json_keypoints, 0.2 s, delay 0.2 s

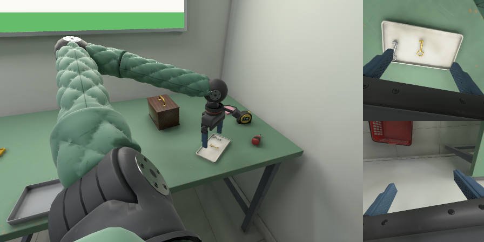R 637 76 268, 0 0 -100, 0 100 0, 110. L 460 502 59, 3 -5 -100, -92 -40 0, 110. Camera 100 84 493, 38 75 -55, 89 -46 0
{"right": {"points": [637.2, 76.6, 387.9, 636.9, 11.3, 268.0, 637.1, 141.3, 267.7]}, "left": {"points": [456.4, 508.0, 178.8, 400.3, 475.4, 58.7, 519.2, 527.9, 59.3]}}

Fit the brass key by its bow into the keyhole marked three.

{"right": {"points": [637.1, 76.3, 387.9, 636.9, 11.1, 268.0, 637.0, 141.1, 267.8]}, "left": {"points": [459.8, 509.4, 170.8, 421.4, 483.9, 51.2, 503.8, 520.2, 50.9]}}
